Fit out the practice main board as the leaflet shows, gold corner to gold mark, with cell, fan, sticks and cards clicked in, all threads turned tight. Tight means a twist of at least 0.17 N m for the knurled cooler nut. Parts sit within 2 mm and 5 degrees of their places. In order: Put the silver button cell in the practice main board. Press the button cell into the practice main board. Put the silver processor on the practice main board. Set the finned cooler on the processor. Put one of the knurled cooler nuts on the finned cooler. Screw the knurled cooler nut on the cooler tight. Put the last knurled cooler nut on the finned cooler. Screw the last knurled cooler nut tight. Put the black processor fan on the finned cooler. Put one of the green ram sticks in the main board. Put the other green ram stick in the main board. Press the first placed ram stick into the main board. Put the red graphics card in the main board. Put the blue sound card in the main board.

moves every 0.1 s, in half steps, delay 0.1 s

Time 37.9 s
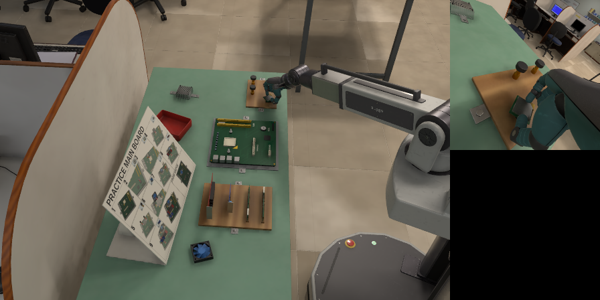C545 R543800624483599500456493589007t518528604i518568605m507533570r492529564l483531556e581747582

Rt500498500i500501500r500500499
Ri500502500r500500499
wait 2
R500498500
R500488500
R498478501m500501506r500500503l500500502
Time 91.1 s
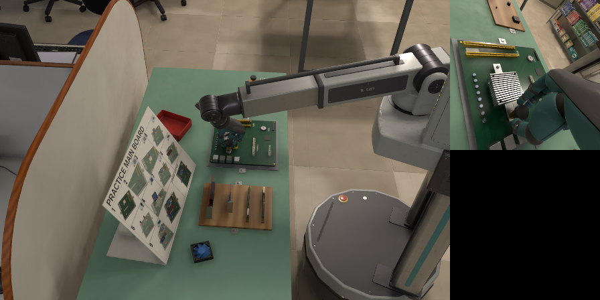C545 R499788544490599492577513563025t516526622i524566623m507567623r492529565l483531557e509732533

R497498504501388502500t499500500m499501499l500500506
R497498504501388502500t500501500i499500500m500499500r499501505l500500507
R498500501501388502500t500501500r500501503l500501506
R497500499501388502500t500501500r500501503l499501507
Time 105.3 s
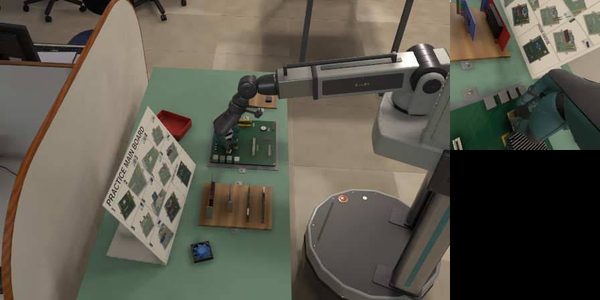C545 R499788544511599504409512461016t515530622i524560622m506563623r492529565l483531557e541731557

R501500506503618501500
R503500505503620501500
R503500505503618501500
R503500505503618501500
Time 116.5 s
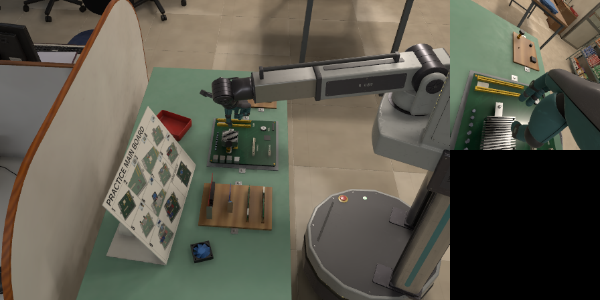C545 R505778567497600496550505586036t515522622i524573623m507574622r491532578l482532570e519725544

R527498606504432500500
R527500606504432500500
R527502606504432498500
R528504607502432499500
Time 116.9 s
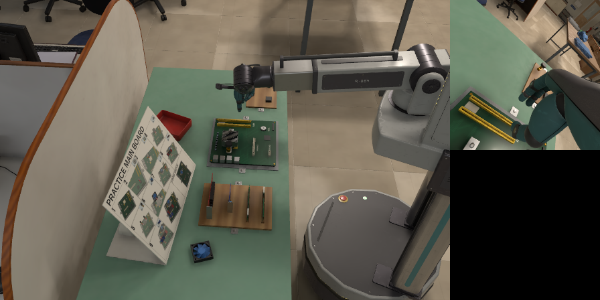C545 R511778590500600497503503600036t515522622i524573623m507574622r491532578l482532570e537725559

R528504607500434500500
R527504606499434498500
R527506606499432498500
R526508604500434500500
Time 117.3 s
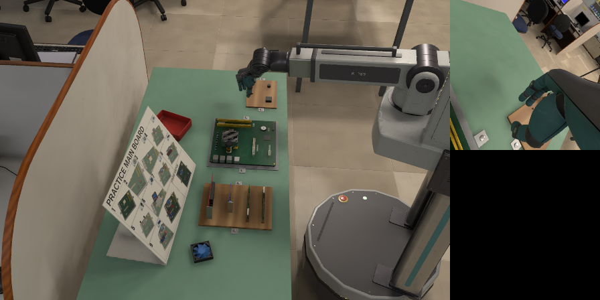C545 R517779612504600497455504589036t515522622i524573623m507574622r491532578l482532570e553725581

R527510606498432501500
R527512606497430499500
R526512604497430499500
R524516599497432499500
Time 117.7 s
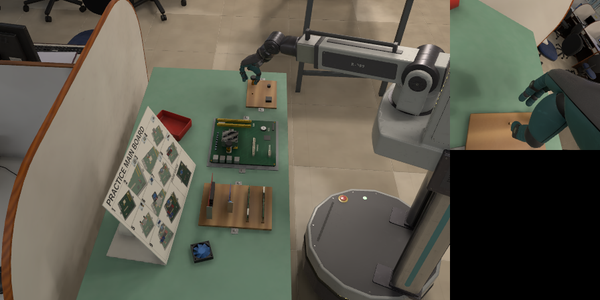C545 R522781634507600498417507556036t515522622i524573623m507574622r491532578l482532570e564726606

R522520591496432497500
R517522570496444497500
R511522546497460499500
R506516524498478501500
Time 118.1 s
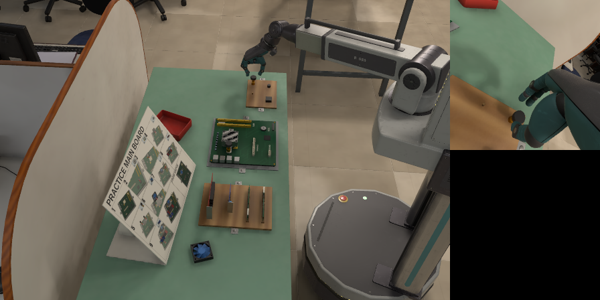C545 R527785650509600499402509515036t515522622i524573623m507574622r491532578l482532570e568729632

R502506508500492500500
hold
hold
R498500501
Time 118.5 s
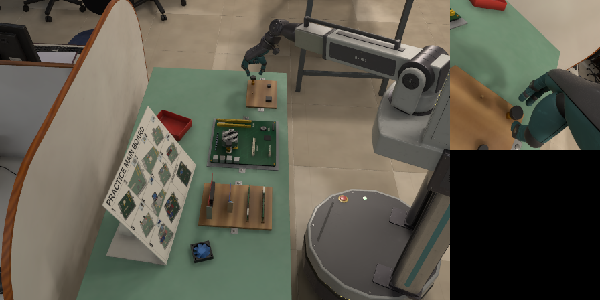C545 R527787652509600499401509509036t515522622i524573623m507574622r491532578l482532570e569731637

hold
R498500501
R496500500
hold
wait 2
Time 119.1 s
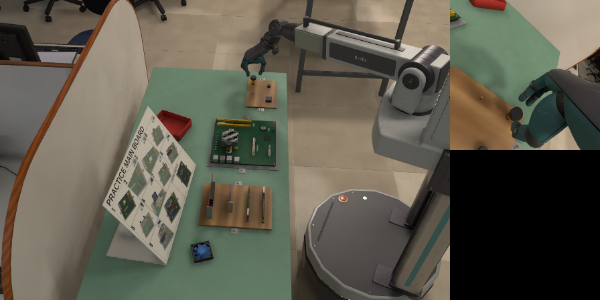C545 R527787652509600499401509509036t515522622i524573623m507574622r491532578l482532570e568731637

R499514503500498500500
R496526505
R495530503500498500500
R498526501
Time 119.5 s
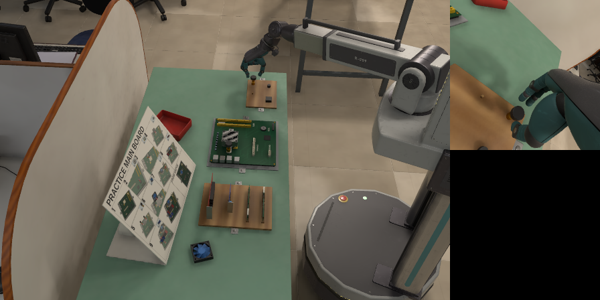C545 R526789653509600499401509508036t515522622i524573623m507574622r491532578l482532570e568733637

R500516500
hold
hold
hold
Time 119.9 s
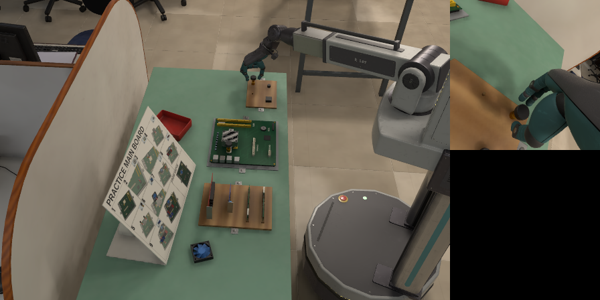C545 R526793653509600499401509507036t515522622i524573623m507574622r491532578l482532570e567736638

Rt500502500i500497500m500498500
Rt500504500i500496500m500496500
Ri500496500
Rt500503500i500495500m500496500
Rt500503500i500496500m500496500
Rt500503500i500495500
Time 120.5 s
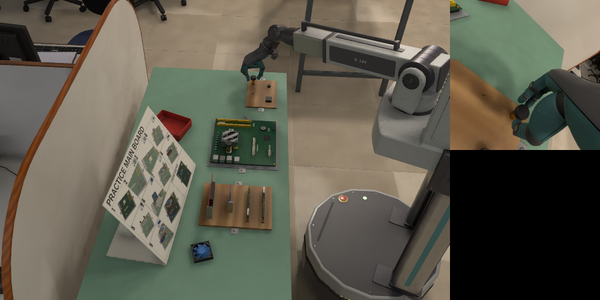C545 R526793653509600499401509507028t515526622i524568623m507570622r491532578l482532570e567736638

Rt500503501i500495500m500496501
Rt500503501i500495500m500496501
Rt500504500i500495499m500496500
Rt500499500i499500500m500494500
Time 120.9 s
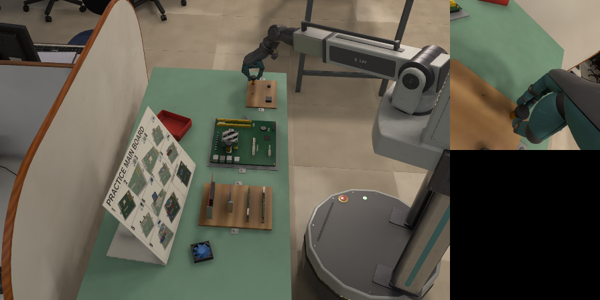C545 R526793653509600499401509507021t515528622i524563623m507565623r491532578l482532570e567736638

Rt501507498i499497500m500497499
Rt502516495i498493499m499494498r500499496l501500498
Rt502520493i499491498m499493496l502499496
Rt501518494r500499496
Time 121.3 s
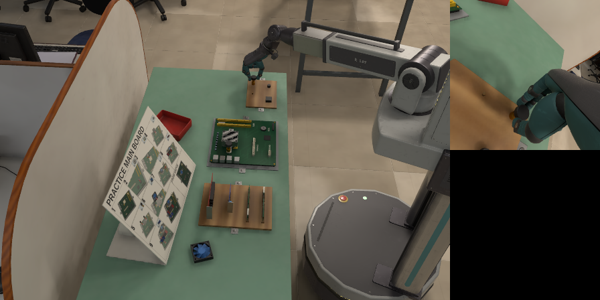C545 R526793653509600499401509507018t515529622i524562623m507563623r491532578l482532570e567736638

Ri499491498m500491496r500499496l502499496
Rt502518494r500499496l501499496
R498494501r500499496l501499496
R498482501r500499496l501499496
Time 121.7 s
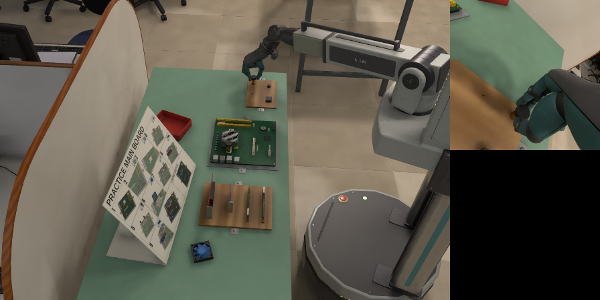C545 R526793653509600499401509507017t514530622i524561623m507563623r492530573l484530564e567736638

R498472492500492500500t503519493r500499496l501500497
R492468477498478501500t503520493i498491498r500499496
R485470456496458502500m499490497r500499496l500501498
R479476436495440503500t503521492i498490497m499489496r500499496
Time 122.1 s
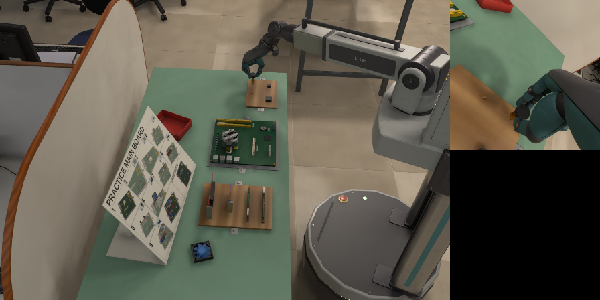C545 R526789651509600500400509503017t514530622i524561623m507563623r492529570l484530560e567732637

R474480423496430505500t504524491i498489497m499488495r500500496l500501499
R472482415496426505500i498488497r500500496l500501499
R471486413495428503500
R469488410495426503500t503523491r500500497
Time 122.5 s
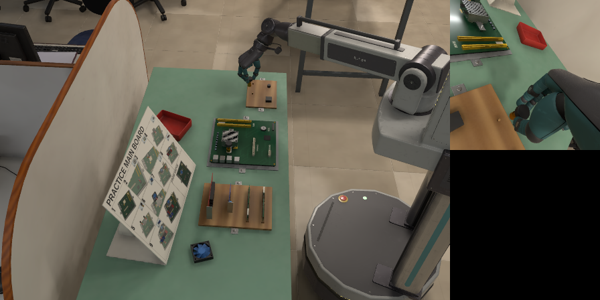C545 R521783635506600501411506454016t515530622i524561623m506563623r492529566l483531557e560729634

R470490411496426502500
R472490410496426502500
R472492410496426502500
R471494409497426504500
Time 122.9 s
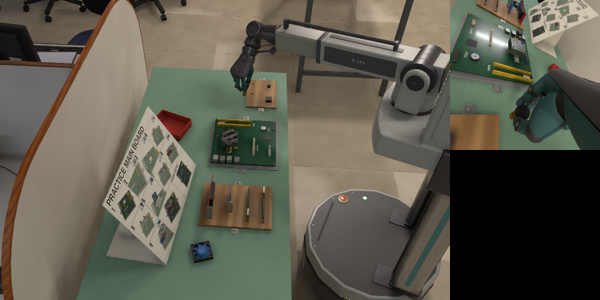C545 R515781615503600502448504415016t515530622i524560622m506563623r492529565l483531557e545728626

R470498411499426503500
R470498411498426501500
R471500413500426500500
R473504412501424502500
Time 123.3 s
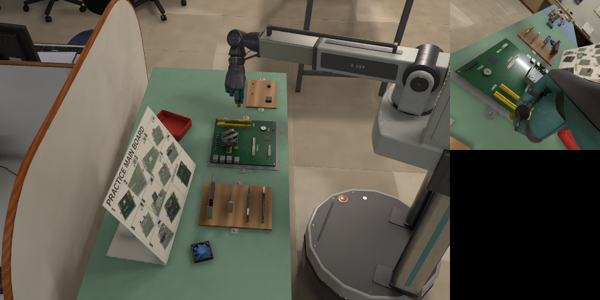C545 R509780596500600503499503400016t515530622i524560622m506563623r492529565l483531557e528727612

R473508417501424502500
R475510425500428500500
R480514438502438499500
R485518456503452501500
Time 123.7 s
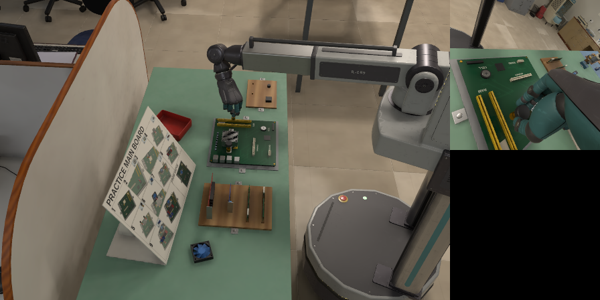C545 R504781578497600504552505415016t515530622i524560622m506563623r492529565l483531557e512728592

R492516477500472500500
R498508492500488500500
hold
hold
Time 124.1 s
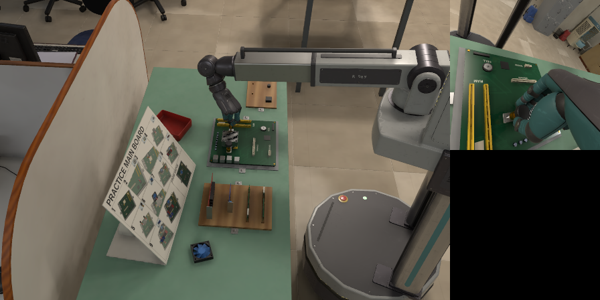C545 R502784571496600504572506430016t515530622i524560622m506563623r492529565l483531557e506731581

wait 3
R500498504
hold
R502498504
hold
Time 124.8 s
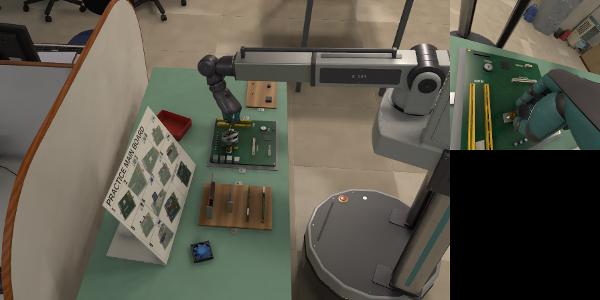C545 R502784572496600504571506430016t515530622i524560622m506563623r492529565l483531557e506730582

hold
R499506503499498498500
R498510501501496497500
R498512501
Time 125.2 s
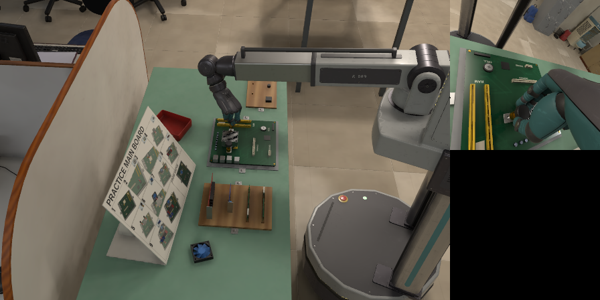C545 R502784572496600504572506431016t515530622i524560622m506563623r492529565l483531557e506731582

R501510502
R502510504
R501510502
hold
